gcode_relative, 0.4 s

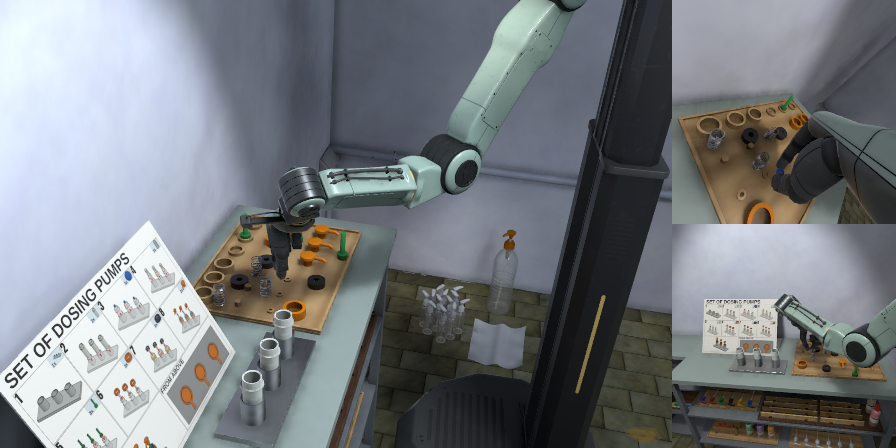R 554 283 91, 0 1 -100, 38 -92 0, 2, tips 19 39 148, 22 66 150, 8 53 78, -14 50 70. Camera 267 1446 883, 13 -86 -50, -98 -17 4

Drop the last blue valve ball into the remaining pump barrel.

G91 G1 X-23.1 Y81.3 Z37.7 A-0.1 B0.1 C13.2 S0.0
M100 (middle) 0.0 0.6 -1.1
M100 (ring) 0.0 2.1 -1.2
